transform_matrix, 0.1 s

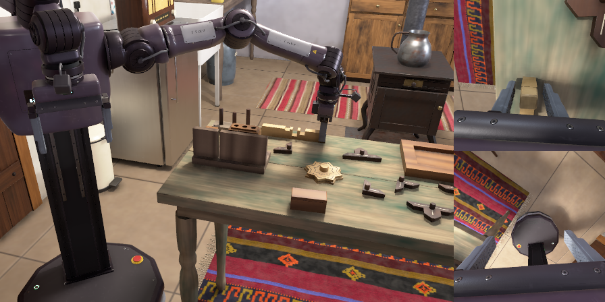R 443 28 284, 0 0 -100, 0 -100 0, 110. L 183 809 28, 0 0 -100, 78 -62 0, 44. Base. Camera 1211 7 660, -80 35 -49, 40 92 1
right matrix: 1.000 0.000 -0.002 0.443 0.000 -1.000 -0.002 0.028 -0.002 0.002 -1.000 0.284; gripper: 0.110
left matrix: 0.625 0.781 0.000 0.183 0.781 -0.625 -0.002 0.809 -0.001 0.001 -1.000 0.028; gripper: 0.044
base: 0.000 0.000 0.000

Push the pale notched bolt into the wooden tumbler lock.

right matrix: 1.000 0.000 -0.001 0.443 0.000 -1.000 -0.001 0.028 -0.001 0.001 -1.000 0.284
left matrix: 0.624 0.781 -0.001 0.182 0.781 -0.624 -0.002 0.809 -0.002 0.001 -1.000 0.028; gripper: 0.004
